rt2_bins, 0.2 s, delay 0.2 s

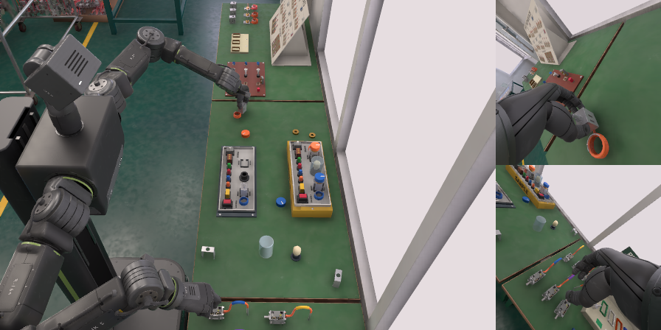R 389 -365 191, 0 0 -100, 97 25 0, 28, tips 12 19 104, 20 59 106, 5 60 105, -8 34 55, -18 33 50. L 470 533 41, -1 0 -100, -41 -91 0, 24, tips 12 -21 104, 20 -56 106, 5 -58 105, -8 -34 52, -17 -33 47. Base. Camera 494 -762 1090, 0 68 -74, 100 1 1

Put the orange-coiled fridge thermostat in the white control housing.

0 128 128 128 128 128 128 164 128 128 128 128 128 128 128 128 128 128 128 128 128 128 128 128 128 129 128 128 128 227 129 125 127 128 129 128 128 130 128 128 128 127 128 128 127 128 128 128
